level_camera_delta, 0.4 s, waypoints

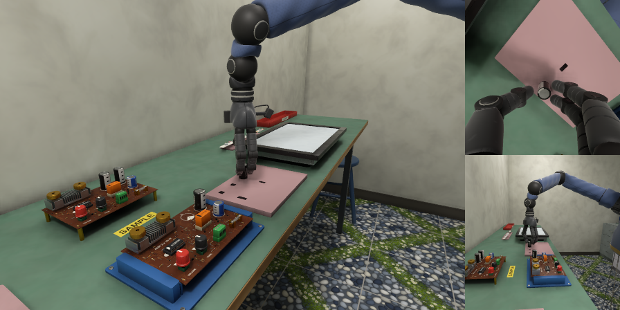R 26 262 720, 0 100 2, 16 1 -99, 32, tips 0 -28 177, 15 26 178, -15 26 178. Camera 311, 0 31 95, 100 1 0

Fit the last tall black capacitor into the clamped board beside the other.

R500501500500500500490t500505500i500496500m500495500
